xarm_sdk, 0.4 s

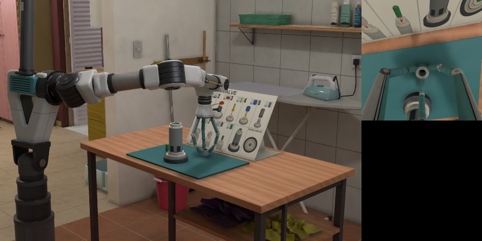R 535 -502 40, 0 0 -100, -80 -60 0, 32, tips 0 -21 199, 20 12 199, -20 12 199. Base. Camera -1396 -1639 671, 82 53 -22, 55 -84 0
arm.set_servo_cartesian([535.1, -502.2, 40.5, -179.9, -0.2, -52.9])
arm.set_gripper_position(155)
arm.move_thumb(0.0, -20.5, 198.7)
arm.move_index(20.2, 11.7, 198.8)
arm.move_middle(-19.6, 12.2, 199.2)
base.move(0.0, 0.0, 0.0)

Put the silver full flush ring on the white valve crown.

arm.set_servo_cartesian([513.8, -490.8, 116.0, -179.4, -1.3, -52.9])
arm.set_gripper_position(83)
arm.move_thumb(0.0, -10.2, 196.4)
arm.move_index(7.9, 4.1, 195.0)
arm.move_middle(-6.6, 4.1, 195.4)
base.move(-0.1, 0.0, 0.0)
